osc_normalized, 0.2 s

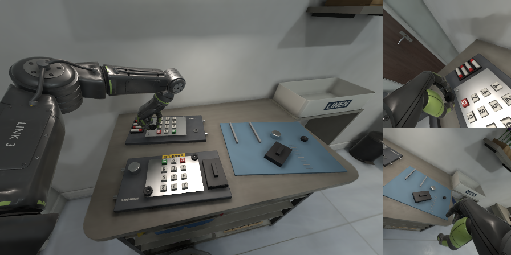R 352 -384 235, -1 0 -100, 100 0 -1, 28, tips 15 17 124, 15 77 125, 6 43 74, -10 40 66, -21 39 60. L 521 258 88, 0 0 -100, 29 -96 0, 19, tips 16 -29 124, 24 -64 125, 6 -64 125, -10 -43 56, -22 -42 51. Base. Head 10 41. Camera 105 14 469, 75 14 -65, 18 -98 0

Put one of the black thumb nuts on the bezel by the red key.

[0.000, 0.000, 0.000, 0.000, 0.000, 0.000, 0.41, 0.000, 0.000, 0.000, 0.000, 0.000, 0.000, 0.000, 0.000, 0.000, 0.000, 0.000, 0.000, 0.000, 0.000, 0.000, 0.028, 0.148, -0.050, 0.001, -0.004, 0.242, 0.90, 0.003, -0.011, -0.003, 0.000, 0.000, 0.000, 0.000, 0.000, 0.000, 0.000, 0.000, 0.000, 0.000, 0.000, 0.000, 0.000, 0.000, 0.000, 0.000, 0.000]
